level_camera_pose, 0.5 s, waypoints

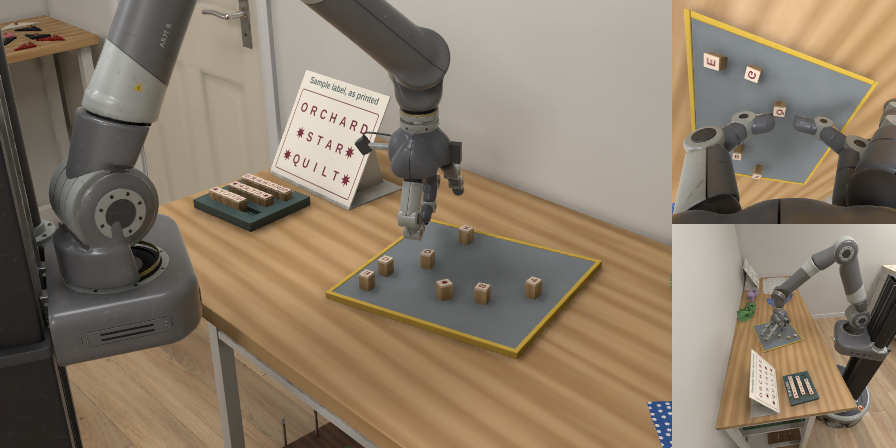R 102 669 1357, 1 100 4, 35 -4 94, 20, tips 0 -23 158, 30 125 157, 0 21 160, -30 124 157. Base. Camera 748, -2 44 90, 100 5 0
R525667589501600504535496594020t500500500i500500500m500500500r500500500 B500500500

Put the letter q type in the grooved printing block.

R529670587502600504545495589020i500499500m500500501r500499501
